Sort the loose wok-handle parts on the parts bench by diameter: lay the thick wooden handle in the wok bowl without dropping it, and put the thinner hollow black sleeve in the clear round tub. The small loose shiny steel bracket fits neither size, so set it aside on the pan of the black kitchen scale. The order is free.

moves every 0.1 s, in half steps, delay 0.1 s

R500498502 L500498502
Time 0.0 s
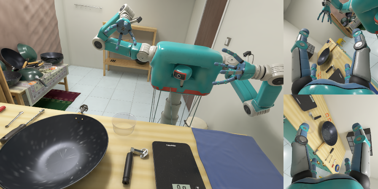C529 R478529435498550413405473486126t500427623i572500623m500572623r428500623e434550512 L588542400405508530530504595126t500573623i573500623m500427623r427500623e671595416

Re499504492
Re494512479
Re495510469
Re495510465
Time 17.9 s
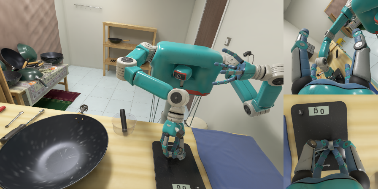C529 R540614342497591458434530569017t500482623i515500622m500513622r488500622e488561413 L588543400405508530530504595126t500573623i573500623m500427623r427500623e671595416

Rt500504498i495498498m501497499r503498499
R500498502t500499500i501500500m500501500r499500500
Rt500498500i502500500m500502500r498500500
Rt500497500i503500500m500503500r497500500
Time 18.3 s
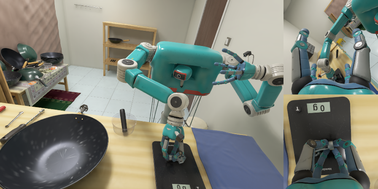C529 R540616342497591458434530569020t500480624i516500623m500514623r487500623e488562413 L588542400405508530530504595126t500573623i573500623m500427623r427500623e671595416

Rt500497500i504500500m500504500r496500500
Rt500488499i513500500m500515500r483500500
Rt500490499r482500500
R500496502t500495499m500512500r487500500
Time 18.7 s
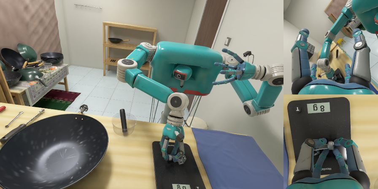C529 R540616342497591458434530569037t500472623i524500623m500522623r478500623e488561413 L588542400405508530530504595126t500573623i573500623m500427623r427500623e671595416

R500492502
R499476508t500501500m500505500r496500501
R495454514500502500500r498500501
R476434524500510500500m500501500
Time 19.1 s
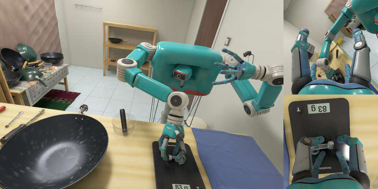C529 R539613343497591458434530569048t500469623i530500623m500531623r469500623e487559414 L588543400405508530530504595126t500573623i573500623m500427623r427500623e671595416

R454426534500518500500t500495500i506500500m500505500r495500500
R434432540500526498500t500493500i508500500m500506500r494500500
R419444544500534498500
R413460546500536498500
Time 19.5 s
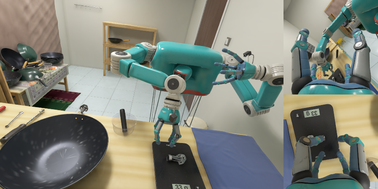C529 R528599350491591459446531578057t500464623i536500623m500535623r464500623e475551418 L589542400405508530530504595126t500573623i573500623m500427623r427500623e671595416

R413472544500538498500
R415482542500538498500
R417488542500538498500
R420492540500538498500
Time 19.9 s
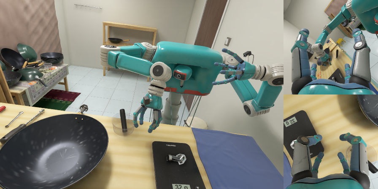C529 R509594359482591462470532590061t500463623i538500623m500537623r463500623e462549427 L588542400405508530530504595126t500573623i573500623m500427623r427500623e671595416

R422496540500538498500
R422498538500538498500e458486542
R422498538500538500500e462486540
R424496539500538500500
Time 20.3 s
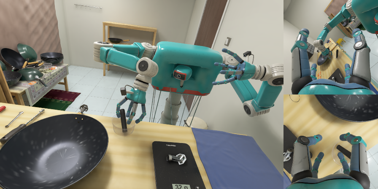C529 R492594368473591468497532595061t500463623i538500623m500537623r463500623e453546436 L588543400405508530530504595126t500573623i573500623m500427623r427500623e671595416

R424496539498538498500
R422498538498538498500
R420498538500538498500
R420498540500536498500
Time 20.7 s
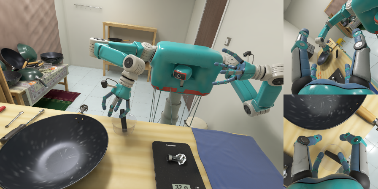C529 R475594376466591476525533591061t500463623i538500623m500537623r463500623e446545445 L588543400405508530530504595126t500573623i573500623m500427623r427500623e671595416

R417500542500536498500
R413504544500538498500
R409508543500538498500
R409512543498534500500
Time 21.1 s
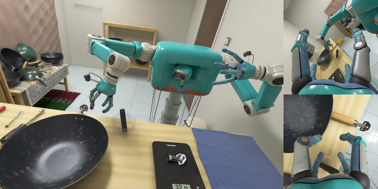C529 R456595385463592487550532581061t500463623i538500623m500537623r463500623e440544457 L588542400405508530530504595126t500573623i573500623m500427623r427500623e671595416

R413516542498530500500
R428522533500526500500
R445526523500518500500
R469520511500510500500
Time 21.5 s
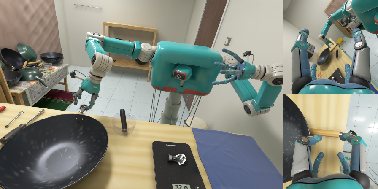C529 R440599393461592494566532568061t500463623i538500623m500537623r463500623e437543465 L588542400405508530530504595126t500573623i573500623m500427623r427500623e671595416

R487506505500504500500
R498500502
R500498502
hold
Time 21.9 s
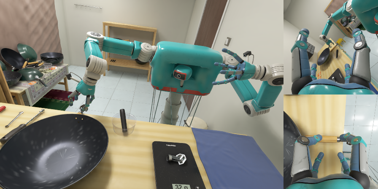C529 R437602394461592495568532566061t500463623i538500623m500537623r463500623e436543465 L588542400405508530530504595126t500573623i573500623m500427623r427500623e671595416

hold
R496516496
R493538489
R489550487500502500500
R489548487
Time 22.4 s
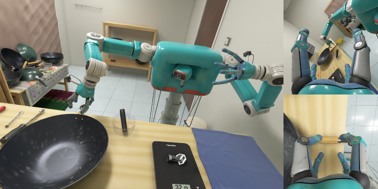C529 R435607392461592495568532566061t500463623i538500623m500537623r463500623e437547463 L588542400405508530530504595126t500573623i573500623m500427623r427500623e671595416

R491542489
R493538491e506512484
R493530493
R494520495t500503500i496500500m500496500r504500500
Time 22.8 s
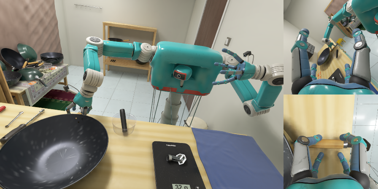C529 R433617389461592496568532566061t500463623i538500623m500537623r463500623e438550460 L588543400405508530530504595126t500573623i573500623m500427623r427500623e671595415

R496510500t500511500i489500500m500489500r512500500
R500504502i489500500m500489500r512500500
R502502502t500511500i489500500m500489500r512500500
Rt500509500i489500500m500490500r505500500
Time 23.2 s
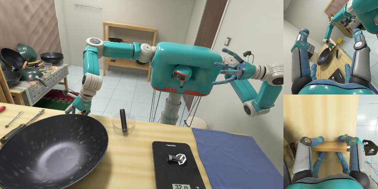C529 R433619389461592495568532566042t500472623i529500623m500528623r472500623e438551459 L588542400405508530530504595126t500573623i573500623m500427623r427500623e671595415

R500500500t500499500i499500500m500499500r501500499
R500502502t500505498i491500497m500491497r511500496
R500504502t500511494i482500491m500482491r520500491
R498504502t500517492i476500488m500476488r525500488
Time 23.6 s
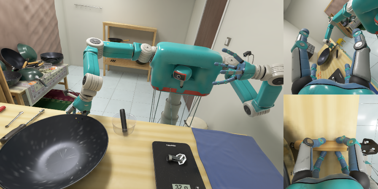C529 R433620389461592495568532566036t500475623i526500623m500524622r475500623e438551459 L589542400405508530530504595126t500573623i573500623m500427623r427500623e671595415

R498504502m500479490
R498506502t500515494
hold
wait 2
R500504504
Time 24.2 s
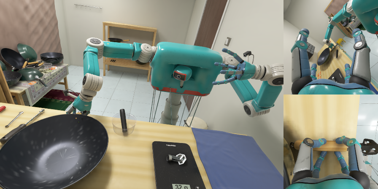C529 R433620389461592495568532566034t500476622i526500623m500524622r476500623e438551459 L589542400405508530530504595126t500573623i573500623m500427623r427500623e671595415

R500498520
R500490540
R502468562
R503442571
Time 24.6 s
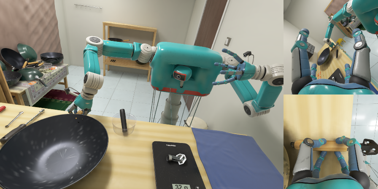C529 R433617396461592495568532566034t500476622i526500623m500524622r476500623e436547466 L588543400405508530530504595126t500573623i573500623m500427623r427500623e671595415

R503418567
R503406551
R504408517
R504418480
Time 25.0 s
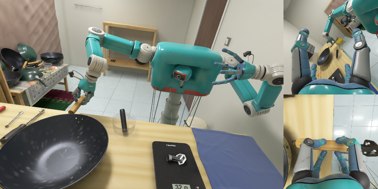C529 R434599406461592495568533566033t500477622i526500623m500524622r476500623e435538477 L588542400405508530530504595126t500573623i573500623m500427623r427500623e671595415

R505442452
R506466444
R504482464
hold
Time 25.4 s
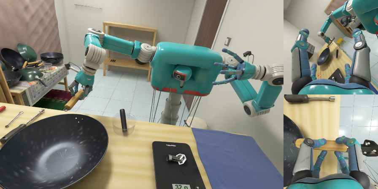C529 R435591397461592496568532566033t500477622i526500623m500524622r476500623e436540469 L588543400405508530530504595126t500573623i573500623m500427623r427500623e671595415

R500496502
hold
hold
hold
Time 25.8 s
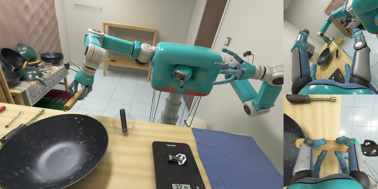C529 R435591396461592495568532566033t500477622i526500623m500524622r476500623e436540469 L588543400405508530530504595126t500573623i573500623m500427623r427500623e671595415

hold
R500498502
R500498500
hold
hold
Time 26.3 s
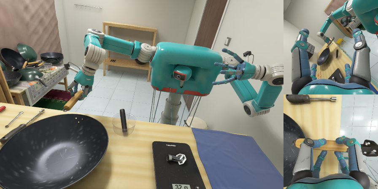C529 R435591396461592495568532566033t500477622i526500623m500524622r476500623e436540469 L588542400405508530530504595126t500573623i573500623m500427623r427500623e671595415

hold
R507494475500492500500
R512492445500482502500
R514494421498474504500
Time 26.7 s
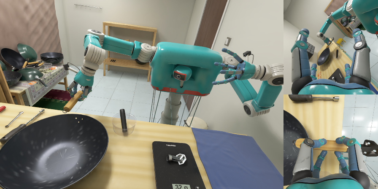C529 R436591391461592493564532570033t500477622i526500623m500524622r476500623e437541464 L588542400405508530530504595126t500573623i573500623m500427623r427500623e671595415

R515496411497468506500
R515498413497464506500
R514500417497462506500
R514500421497462506500
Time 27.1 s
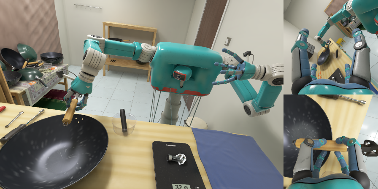C529 R439591371461590482543535583033t500477622i526500623m500524622r476500623e442546451 L588542400405508530530504595126t500573623i573500623m500427623r427500623e671595415

R514502423497462506500t500513494i477499488r523499487
R512506423497464506500i477499488r524499487
R511514425497464506500i477499488r524499487
R509532431497464506500i477499489m501480491r524499488
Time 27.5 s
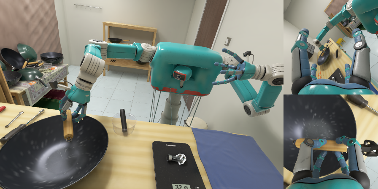C529 R442593354464589471517537591033t500477622i526500623m500524622r476500623e448549441 L588542400405508530530504595126t500573623i573500623m500427623r427500623e671595415

R504550438498464504500i477499489m501480491r524499488
R500564456498468504500i477499488r524499487
R497570474498474504500i476499488r524499487
R495564487498482504500i476499488r524499487
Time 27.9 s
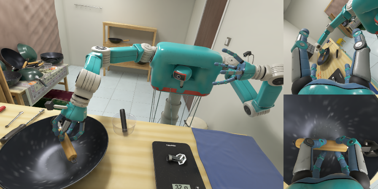C529 R442607343470587462494538592033t500477622i526500623m500524622r476500623e453557435 L588543400405508530530504595126t500573623i573500623m500427623r427500623e671595415

R495554493498490502500i476499488r524499487
R496540498498496500500i476499488m501480490r524499487
R498528500t500510496i482499492m501485494r518499491
R500512502t500503499i493500498m500495499r507500498
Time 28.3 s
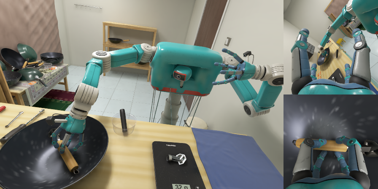C529 R441615341471587459490540591033t500477622i526500623m500523622r476500623e453561435 L589542400405508530530504595126t500573623i573500623m500427623r427500623e671595415

R500510502t500499500i501500500m500501500r499500500
Rt500498500i502500500m500503500r497500500
Rt500497500i502500500m500504500r496500500
Rt500496500i503500500m500504500r495500500
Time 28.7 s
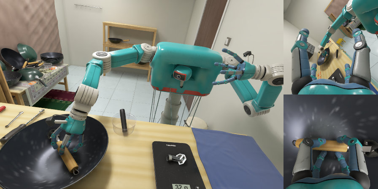C529 R441617341471587459490539591039t500473622i530500623m500527622r474500623e454562435 L588543400405508530530504595126t500573623i573500623m500427623r427500623e671595415

Rt500489501i509500500m500512501r487500500
Rt500487501i509500500m500512501r489500500
Rt500491501i506500500m500508501
R500494502t500498500i502500500m500503500r497500500
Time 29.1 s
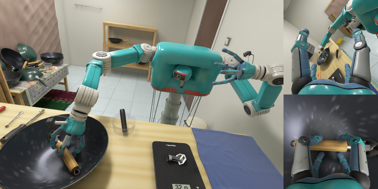C529 R441617341471587460490539591062t500461623i538500623m500537623r463500623e454562435 L588542400405508530530504595126t500573623i573500623m500427623r427500623e671595415

hold
hold
R500496504
hold
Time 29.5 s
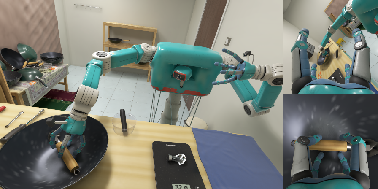C529 R441617341471587460490539591062t500462623i538500623m500538623r462500623e454562435 L588542400405508530530504595126t500573623i573500623m500427623r427500623e671595415

hold
R504478504
R507458511
R510436519
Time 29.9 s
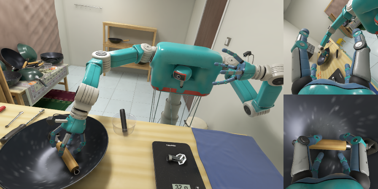C529 R442613342471587460490539591062t500462623i538500623m500538623r462500623e452560436 L588543400405508530530504595126t500573623i573500623m500427623r427500623e671595415

R514424525t500496500i504500500m500504500r496500500
R517416534502500498500t500488500i513500500m500513500r487500500
R518416542504500496500t500480500i521500500m500521500r479500500
R519420550t500483500m500518500r482500500
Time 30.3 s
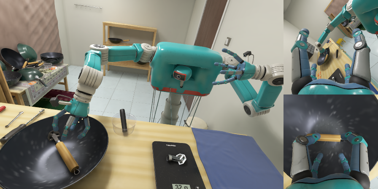C529 R445596349472587461490538592084t500451623i549500624m500548624r452500624e448551442 L588543400405508530530504595126t500573623i573500623m500427623r427500623e671595415

R521426552502500496500e481454532
R521436550504500496500e485458531
R518444546e487470527
R514452540i501500500
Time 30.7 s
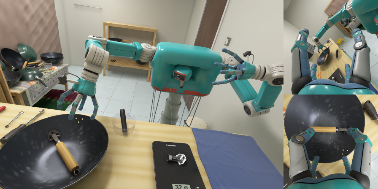C529 R450583360473589462490536593105t500441623i559500623m500559623r441500623e444543449 L589542400405508530530504595126t500573623i573500623m500427623r427500623e671595415

R513460535502500498500
R508474521
hold
hold
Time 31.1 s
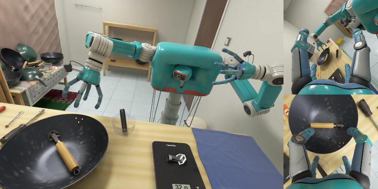C529 R451577364474589463491536593105t500441623i559500623m500559623r441500623e443541452 L589542400405508530530504595126t500573623i573500623m500427623r427500623e671595415

hold
hold
hold
hold
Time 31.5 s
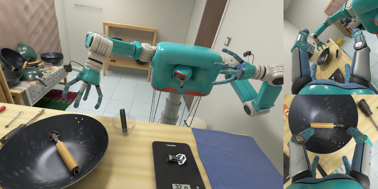C529 R451577364474589463491536593105t500441623i559500623m500559623r441500623e443541452 L588542400405508530530504595126t500573623i573500623m500427623r427500623e671595415

hold
hold
hold
hold
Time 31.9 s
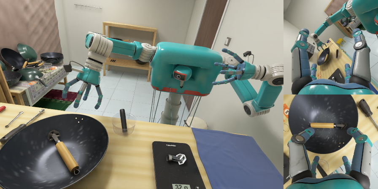C529 R451577364474589463491536593105t500441623i559500623m500559623r441500623e443541452 L588542400405508530530504595126t500573623i573500623m500427623r427500623e671595415

done
